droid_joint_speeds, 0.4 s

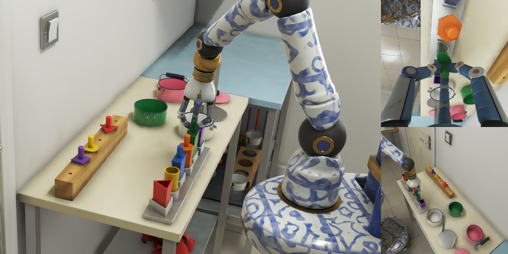R joints 16 19 -41 120 19 42 -25, 310 -314 134, 6 -8 -100, 73 -68 9, 11, tips 0 -15 145, 12 7 144, -10 5 144. Torso joints 509. Base. Camera 612 1194 885, -17 -88 -44, -98 14 10

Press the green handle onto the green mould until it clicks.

[0.06, 0.07, 0.06, 0.04, 0.08, -0.10, -0.07, 0.92, 0.000, -0.031, 0.013, 0.035, 0.021, 0.019, -0.033, 0.017, 0.018, 0.000, 0.000, 0.000, 0.000]
